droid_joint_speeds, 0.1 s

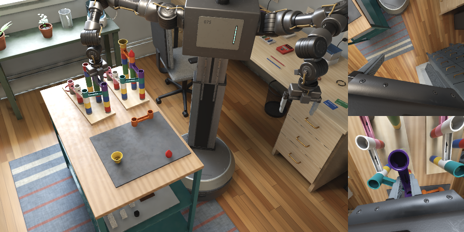R joints 64 108 -97 114 -59 -5 50, 168 -629 209, 0 0 -100, -69 72 0, 21. L joints 130 32 -129 91 -74 32 142, 539 329 476, 1 0 -100, 0 100 0, 110. Torso joints 915. Base. Camera 1524 -93 1368, -70 -5 -71, -11 99 3

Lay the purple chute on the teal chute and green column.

[0.00, -0.02, 0.01, 0.00, -0.02, -0.01, 0.02, 0.60, -0.01, 0.00, 0.00, -0.01, 0.00, 0.00, -0.01, 0.00, 0.001, 0.000, 0.000, 0.00]
